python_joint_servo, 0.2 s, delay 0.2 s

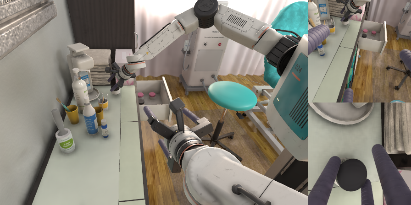R joints 111 38 35 81 54 45 -14, 815 -408 251, 58 -27 -77, 70 -32 64, 55. L joints 142 64 28 128 19 -23 103, 531 90 464, 29 -89 -34, -86 -40 32, 116. Torso joints 713. Camera 558 468 814, 1 -80 -60, -100 -6 6
right.servo_j([1.933, 0.667, 0.616, 1.405, 0.939, 0.782, -0.241])
right.gripper.move(0.055)
left.servo_j([2.476, 1.119, 0.483, 2.238, 0.327, -0.397, 1.804])
left.gripper.move(0.116)
torso.move(0.713)

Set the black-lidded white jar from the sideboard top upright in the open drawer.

right.servo_j([1.971, 0.677, 0.609, 1.440, 0.947, 0.805, -0.256])
right.gripper.move(0.048)
